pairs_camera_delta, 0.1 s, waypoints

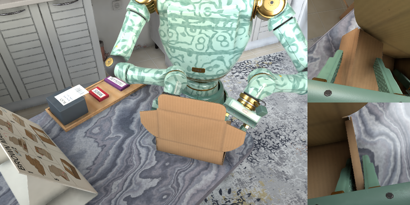R 29 118 985, -23 96 16, -95 -26 20, 15. L 231 113 894, -52 84 15, -85 -52 -6, 56. Base. Camera 752, -5 -76 -65

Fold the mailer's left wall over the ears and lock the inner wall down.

R: position x=-2 y=+6 z=+6 rotation rx=-1.0 ry=-0.2 rz=-0.1 grip=-2 | L: position x=-4 y=+12 z=+10 rotation rx=-2.9 ry=+6.3 rz=-7.7 grip=-1 | base forward=+0 left=+0 turn_left=+0.0
